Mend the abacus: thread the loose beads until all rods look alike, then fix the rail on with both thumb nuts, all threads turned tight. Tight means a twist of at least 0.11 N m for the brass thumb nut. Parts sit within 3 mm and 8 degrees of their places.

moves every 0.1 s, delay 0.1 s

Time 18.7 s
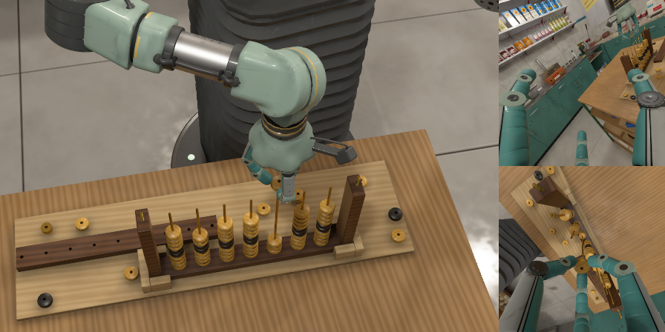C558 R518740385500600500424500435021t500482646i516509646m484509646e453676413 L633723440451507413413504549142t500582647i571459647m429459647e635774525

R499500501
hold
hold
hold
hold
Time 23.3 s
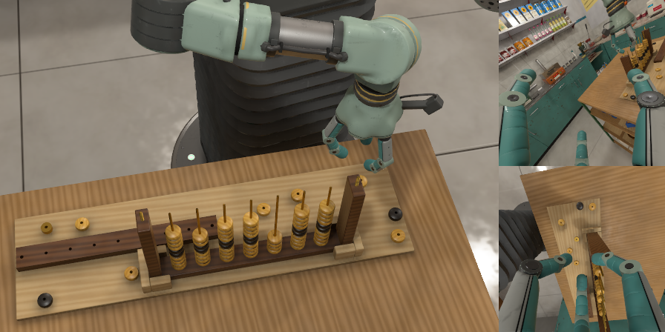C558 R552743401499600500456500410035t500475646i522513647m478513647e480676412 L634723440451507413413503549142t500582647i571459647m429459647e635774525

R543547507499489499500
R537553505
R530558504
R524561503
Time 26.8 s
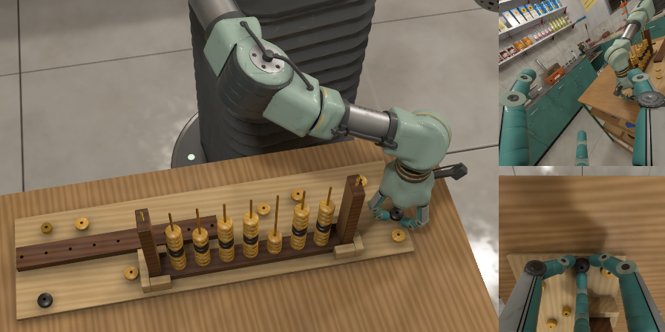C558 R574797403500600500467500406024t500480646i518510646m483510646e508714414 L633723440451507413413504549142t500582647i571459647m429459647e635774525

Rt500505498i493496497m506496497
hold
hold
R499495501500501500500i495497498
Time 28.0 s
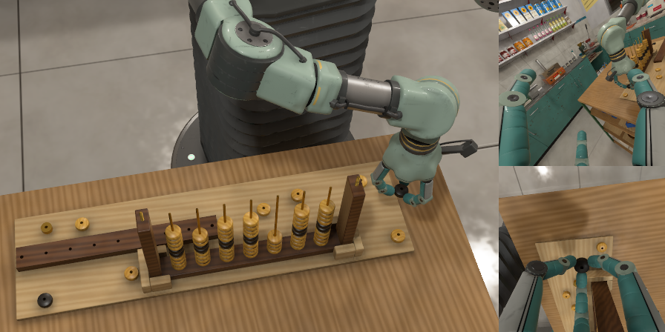C558 R572775404501600500456500410021t500482646i516510646m484509646e503698412 L633723440451507413413504549142t500582647i571459647m429459647e635774525

R461444502500510501500
R455449500500510500500
R450453498500510500500
R446458495501510500500
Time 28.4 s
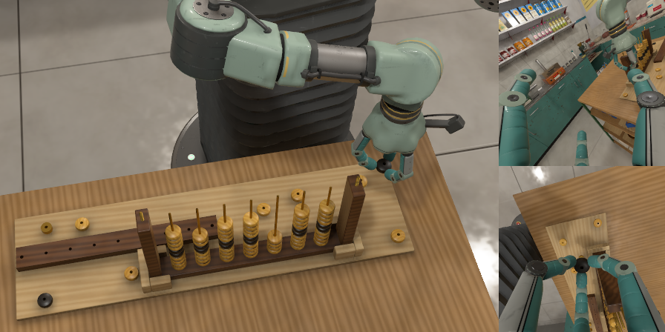C558 R560757405500600499446500416021t500482646i516510646m484509646e490686410 L633723440451507413413504549142t500582647i571459647m429459647e635774525

R443463493501510501500
R441468489501510501500
R440474485500510501500
R441480478500510500500
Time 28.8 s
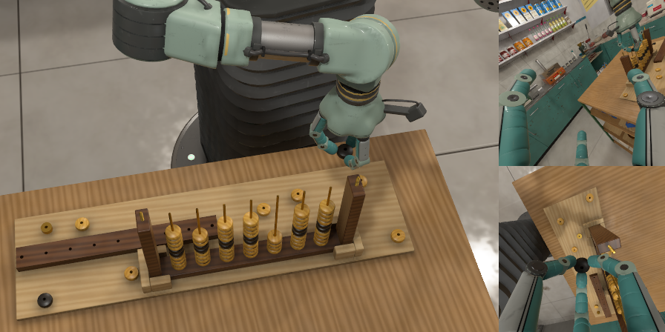C558 R542744403500600500436500423021t500482646i516510646m484509646e472677411 L633723440451507413413504549142t500582647i571459647m429459647e635774525

R444486472500510500500
R454493468500509500500
R466499468500508501500
R480502473
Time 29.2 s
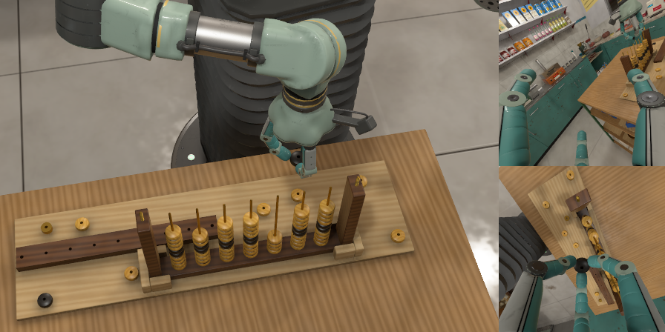C558 R523739394501600500428500431021t500482646i516510646m484509646e455675413 L633723440451507413413504549142t500582647i571459647m429459647e635774525

R489503480500504501500
R495502488
R497501493
hold
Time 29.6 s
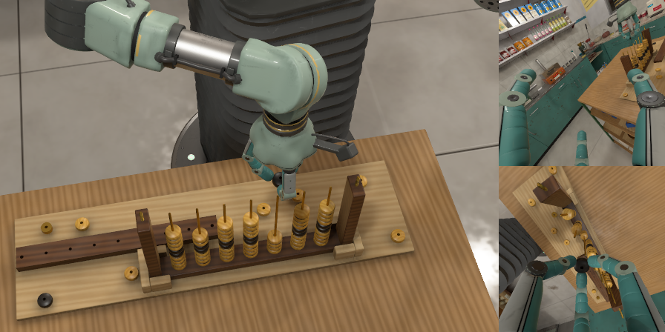C558 R518740386500600500424500435021t500482646i516510646m484509646e453676413 L633723440451507413413503549142t500582647i571459647m429459647e635774525

R498500498
hold
hold
hold
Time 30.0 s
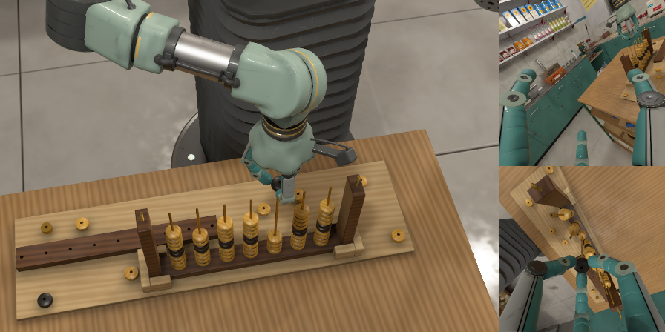C558 R518740385500600500424500435021t500482646i516510646m484509646e453676413 L633723440451507413413504549142t500582647i571459647m429459647e635774525

hold
hold
Ri496496498m505498498
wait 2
R499505501
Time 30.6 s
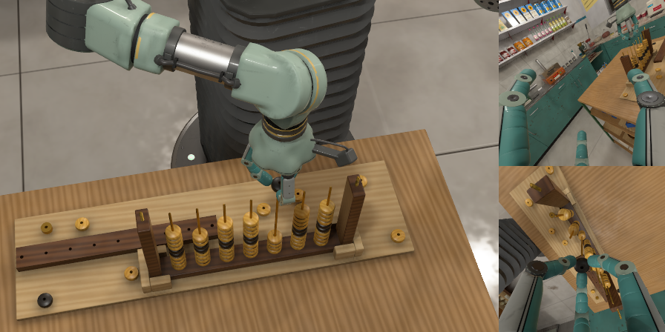C558 R518740385500600500424500435021t500482646i516509646m484509646e453676413 L633723440451507413413504549142t500582647i571459647m429459647e635774525

R499510502
R498515502
R498515501
R498515501
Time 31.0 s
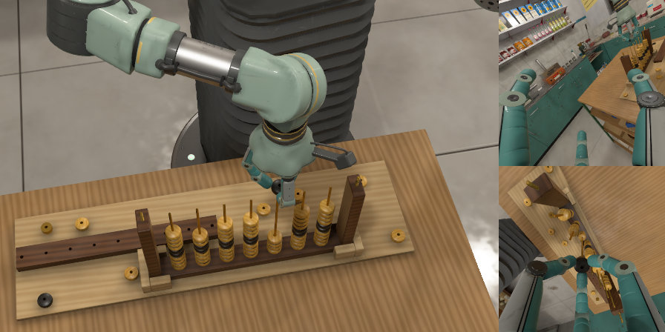C558 R518743385499600500424500435021t500482646i517509646m484509646e453678412 L633723440451507413413504549142t500582647i571459647m429459647e635774525

R498514501
R499516501
R499518501
R499516501
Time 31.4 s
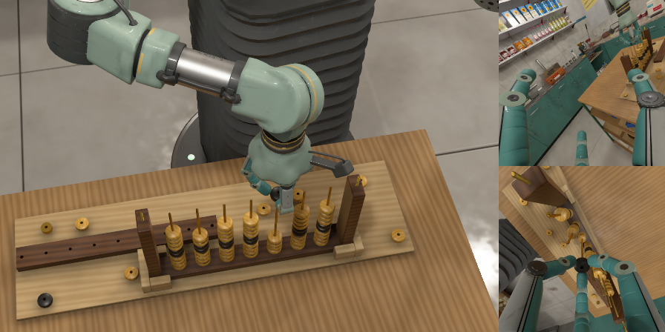C558 R518748385500600500424500435021t500482646i517509646m484509646e453681412 L633723440451507413413504549142t500582647i571459647m429459647e635774525

R499512501t500505498i495497498m504496498
R499507501
R499504501
Rm504497498
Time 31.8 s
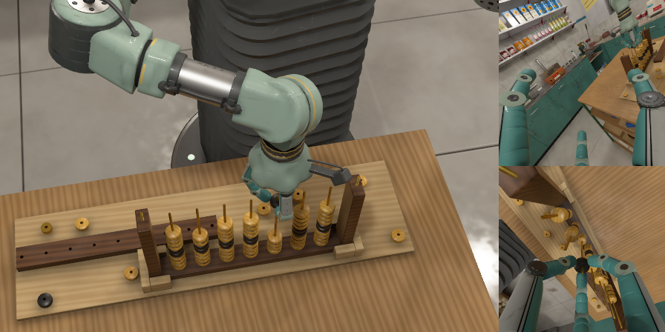C558 R518753385499600500424500435021t500482646i516509646m484509646e453684411 L633723440451507413413504549142t500582647i571459647m429459647e635774525

hold
hold
Rt500503499i496498499m503498499
Rt500501500i499499500m501499500
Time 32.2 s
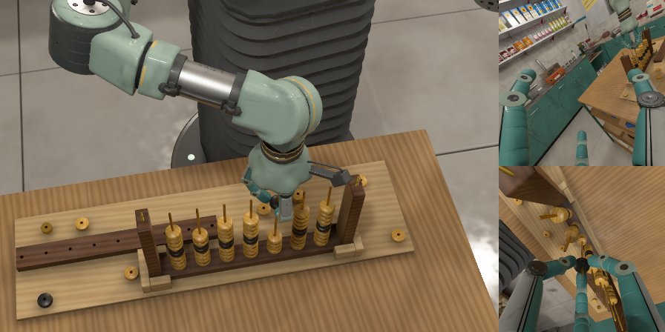C558 R518754385500600500424500435021t500482646i516509646m484509646e453684411 L633723440451507413413504549142t500582647i571459647m429459647e635774525

Rt500499500i501500500m499500500
Rt500498500i502501500m498501500
Rt500497500i502501500
Rm498501500
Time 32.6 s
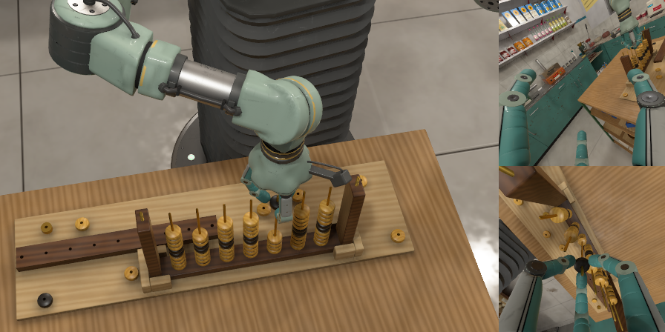C558 R518754385500600500424500435024t500480646i518510646m482510646e453684411 L633723440451507413413504549142t500582647i571459647m429459647e635774525

Ri502501500
Rt500499500m499501500
Rt500499500m499501500
Rt500499500
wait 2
R499493501t500498500i502501500m498502500
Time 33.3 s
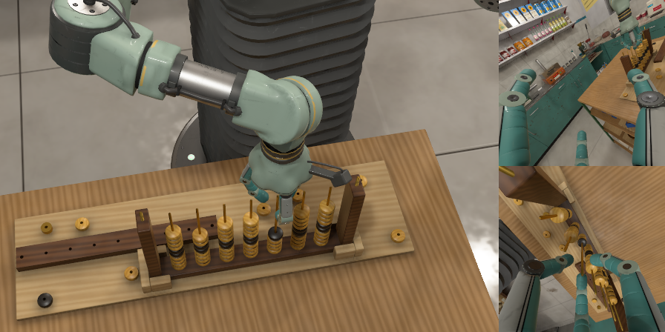C558 R518754385500600500424500435030t500477646i520512646m480511646e453684411 L633723440451507413413504549142t500582647i571459647m429459647e635774525

R498486501
R497477501t500498500
R493472502
R480472502
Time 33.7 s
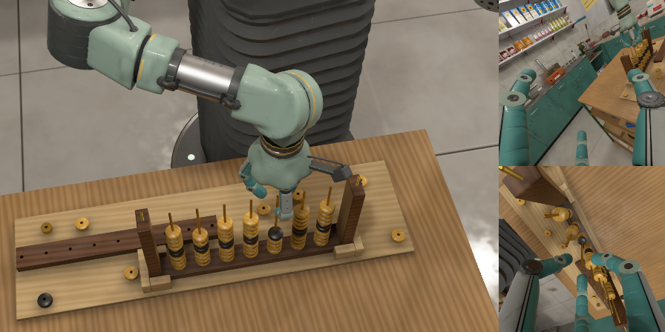C558 R517749385500600500424500435034t500475647i522513647m479513646e452682411 L633723440451507413413504549142t500582647i571459647m429459647e635774525

R464476502
R448480500
R439482498
R434485494
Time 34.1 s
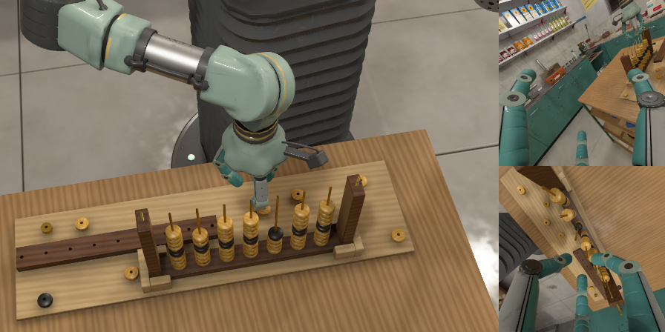C558 R506742385500600500424500435034t500475647i522513647m478513646e444678415 L634723440451507413413504549142t500582647i571459647m429459647e635774525

R433489492
R433493489
R433498488
R433502486
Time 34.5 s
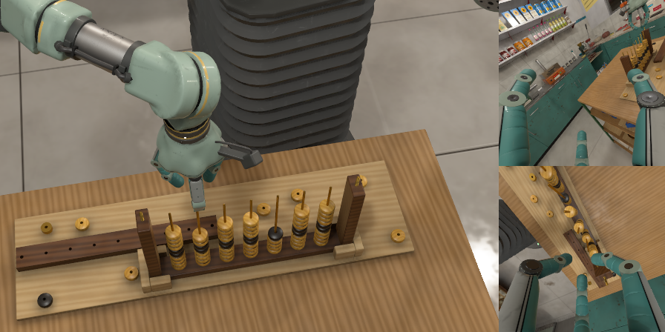C558 R484738382500600500424500435034t500475647i522513647m478513646e428677422 L633723440451507413413504549142t500582647i571459647m429459647e635774525

R434506484
R435510483
R437514482
R438519481
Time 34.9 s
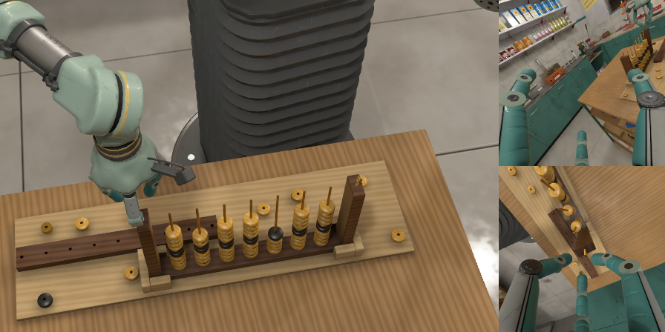C558 R462741377500600500424500435034t500475647i522513647m478513646e416681429 L633723440451507413413504549142t500582647i571459647m429459647e635774525

R440524481
R443530481
R446534481
R450540482
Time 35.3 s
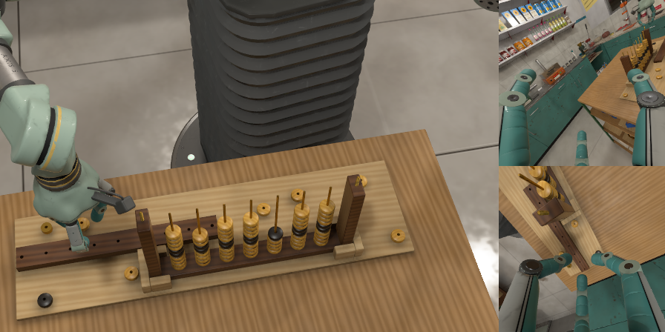C558 R442749370500600500424500435034t500475647i522513647m478513646e410686433 L633723440451507413413504549142t500582647i571459647m429459647e635774525

R454545483
R461550486
R467554488
R474557490499500500500
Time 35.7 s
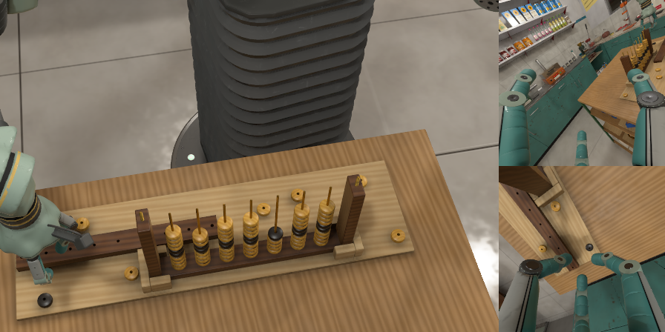C558 R427765364500600501424500435034t500475647i522513647m478513646e408694432 L633723440451507413413504549142t500582647i571459647m429459647e635774525

R481556493
R489548496
R494537499
R497524500
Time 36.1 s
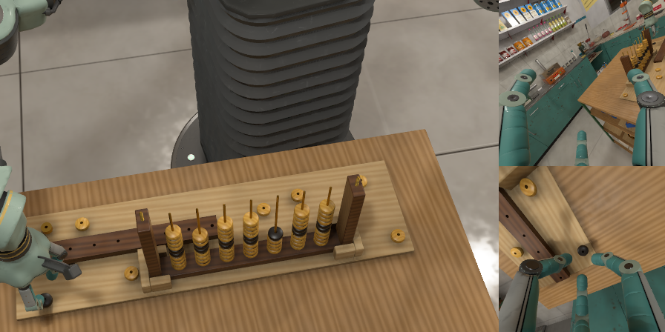C558 R420784362500600501424500435034t500475647i522513647m478513646e410703429 L633723439451507413413504549142t500582647i571459647m429459647e635774525

R499514501
R500507501
R501504501
hold
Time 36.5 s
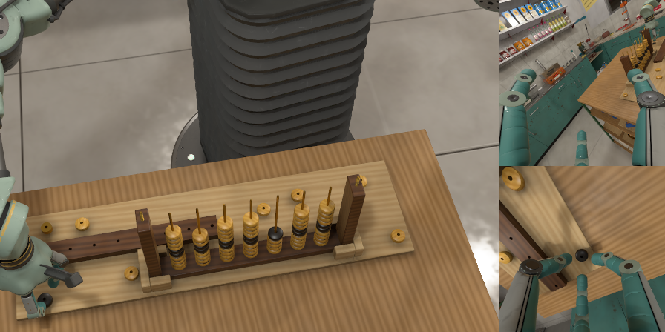C558 R420789362500600500424500435034t500475647i522513647m478513646e411707428 L633723440451507413413504549142t500582647i571459647m429459647e635774525

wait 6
R501498502
hold
hold
hold
R501504502
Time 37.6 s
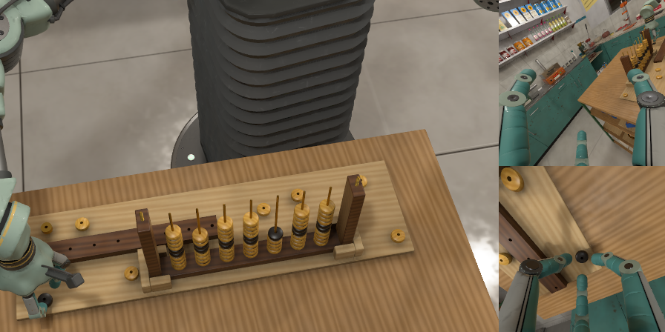C558 R420790362500600500424500435034t500475647i522513647m478513646e411707428 L633723440451507413413504549142t500582647i571459647m429459647e635774525

R501510502
R501516502
R501518502
R501515501
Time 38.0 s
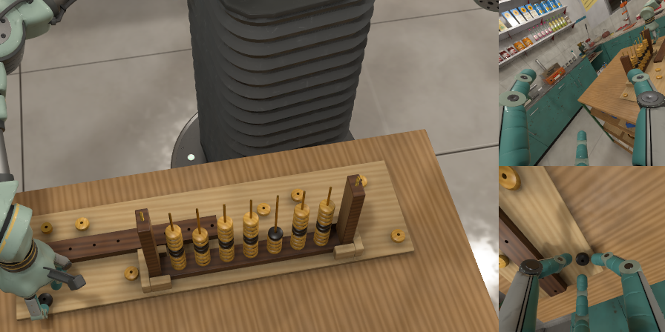C558 R420793362500600500424500435034t500475647i522513647m478513646e412708428 L633723440451507413413504549142t500582647i571459647m429459647e635774525

R500510502
R500505502
R500502502
hold
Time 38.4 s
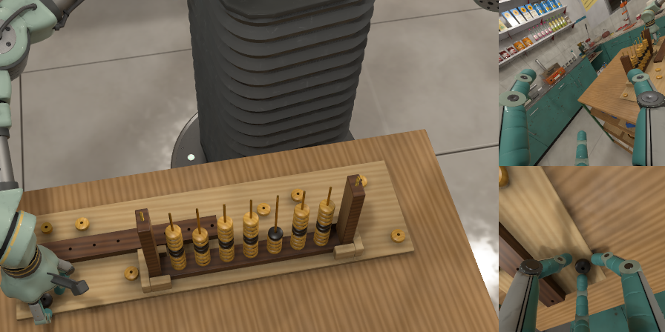C558 R421797362500600500424500435034t500475647i522513647m478513646e413711427 L633723439451507413413504549142t500582647i571459647m429459647e635774525

R500500501
hold
Rt500504500i496498500m503498500
hold
Rt500505500i500499500
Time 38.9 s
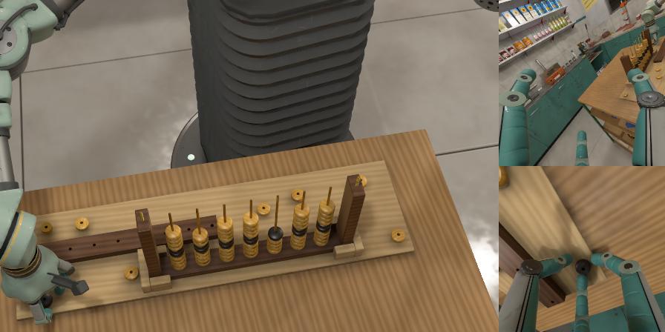C558 R421797362500600500424500435030t500477646i521512647m480512646e413711427 L633723440451507413413504549142t500582647i571459647m429459647e635774525

Rt500504500i501500499m503498500
Rt500504500m503498500
Rm503498500
Rt500502499i496498499m502499499
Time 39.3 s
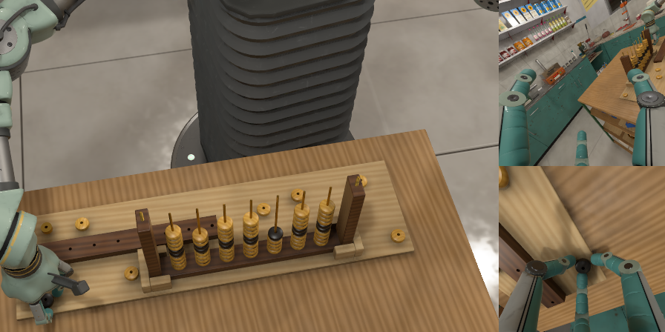C558 R421797362500600500424500435026t500481646i521512646m483510646e413711427 L633723440451507413413504549142t500582647i571459647m429459647e635774525

Rt500505498i491495497m505497497
hold
hold
R500494502t500503499i495497499m504498499
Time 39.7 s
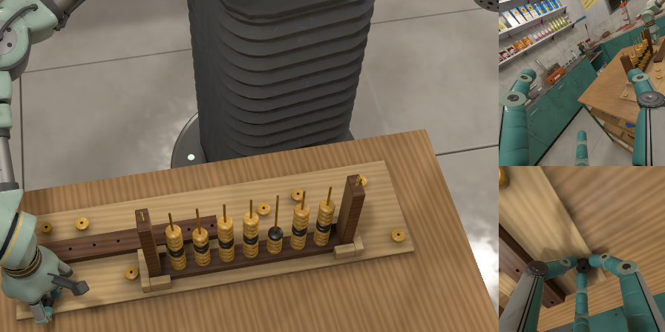C558 R421798362500600500424500435021t500483646i518510645m485508645e413711427 L633723440451507413413504549142t500582647i571459647m429459647e635774525

R502486502
R506471503
R511456504
R517445506e495469505
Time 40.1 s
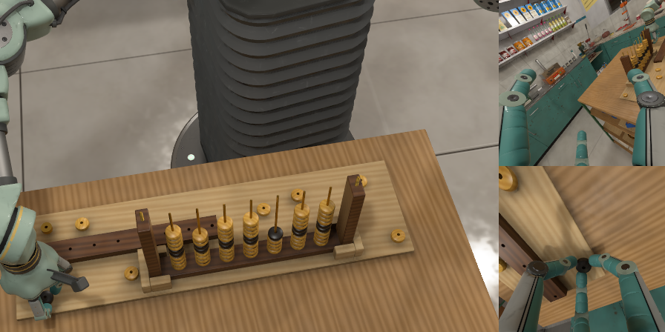C558 R421793362500600500424500435021t500483646i518510646m485508645e412709428 L633723439451507413413504549142t500582647i571459647m429459647e635774525

R522439507e497467504
R527438508e499468504
R531439509
R535441510
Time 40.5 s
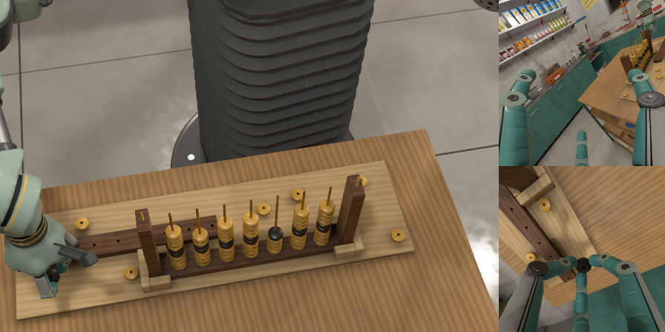C558 R429773364500600499424500435021t500483646i518510646m485508645e409699430 L633723440451507413413504549142t500582647i571459647m429459647e635774525

R538443510
R541446511
R544449512i495496497m504499498
R547452513
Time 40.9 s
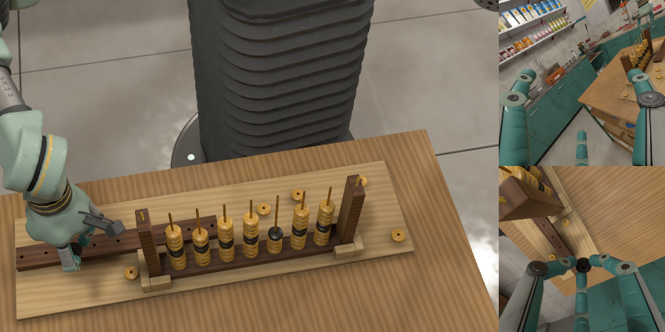C558 R444753367500600499424500435021t500483646i518510646m485508645e411688431 L633723440451507413413504549142t500582647i571459647m429459647e635774525

R550456514
R554461515
R557465516
R560472517
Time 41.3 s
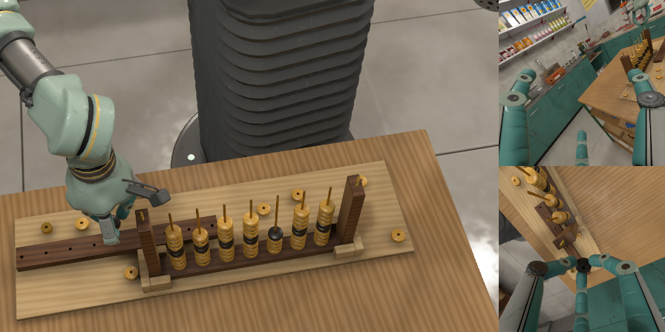C558 R459741371500600500424500435021t500483646i518510646m485508645e416682429 L633723440451507413413504549142t500582647i571459647m429459647e635774525

R562476517
R563484517
R564489517
R565496517
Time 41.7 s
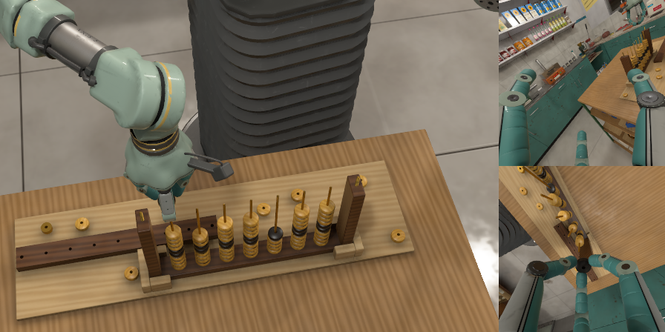C558 R479734376500600500424500435021t500483646i518510646m485508645e426676424 L633723440451507413413504549142t500582647i571459647m429459647e635774525

R565501518
R564508518
R561511517
R553513515
